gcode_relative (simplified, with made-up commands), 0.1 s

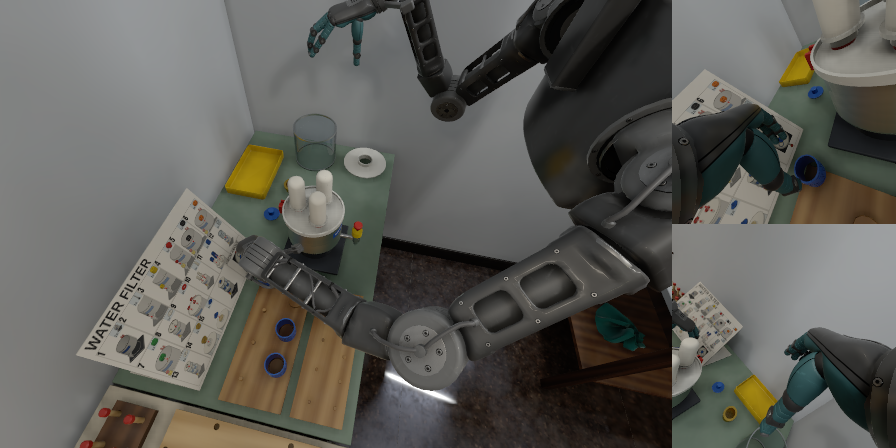R 509 -244 1254, 24 9 -97, 91 33 25, 96, tips 15 -12 123, 21 106 124, 4 106 125, -13 107 122. L 621 178 892, 1 1 -100, -72 70 0, 64, tips 15 -7 125, 21 -86 125, 4 -86 125, -12 -87 121. Base. Camera 374 519 1638, 8 -56 -82, -98 -19 3

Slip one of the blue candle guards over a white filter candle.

T2 G91 G1 X0.5 Y0.4 Z-9.5 A0.0 B0.0 C2.8 S64.0
